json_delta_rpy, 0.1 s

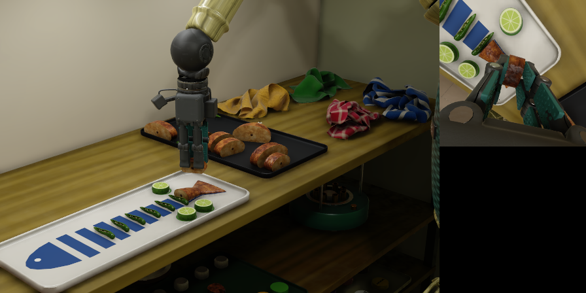R 677 -54 84, -1 1 -100, -5 -100 -1, 23. Base. Camera 353 1331 656, 18 -92 -36, -98 -19 0

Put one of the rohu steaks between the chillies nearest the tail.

{"arm": {"position": {"x": 6.1, "y": 15.9, "z": -2.1}, "rotation": {"roll": -0.1, "pitch": -0.2, "yaw": -4.2}, "grip": 0.18}}
